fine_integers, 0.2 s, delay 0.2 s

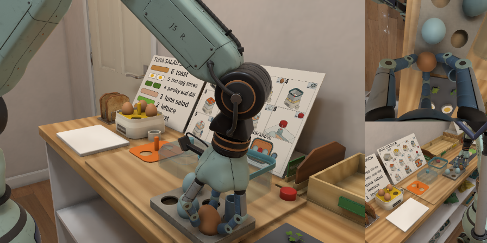R 306 -342 53, -3 21 -98, 95 -29 -10, 40, tips 0 -28 146, 26 15 147, -22 13 146. Base. Camera -43 -716 395, 58 76 -30, 80 -60 0
30637,-34195,5348,-23769,-17351,-1473,3973,0,-2813,14620,2598,1515,14651,-2192,1281,14623,0,0,0

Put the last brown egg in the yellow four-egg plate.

30622,-34111,5194,-23732,-17290,-1502,4981,0,-3394,14656,3106,1840,14664,-2801,1616,14680,0,-1,0
